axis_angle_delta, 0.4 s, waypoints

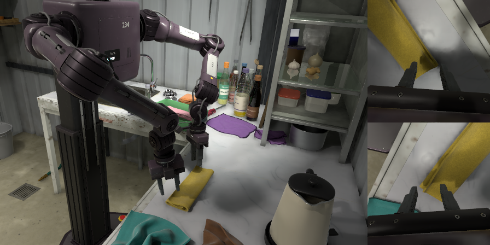R 399 -55 59, 8 13 -99, 65 74 15, 44. L 381 162 58, 10 -10 -99, -81 57 -14, 44. Camera 836 -714 676, -47 78 -42, 85 53 5

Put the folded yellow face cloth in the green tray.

right position: 1.2 -0.7 0.3; rotation: 0.07 -0.05 1.00 26.5
left position: 1.0 1.1 0.3; rotation: -0.06 -0.07 -1.00 27.8
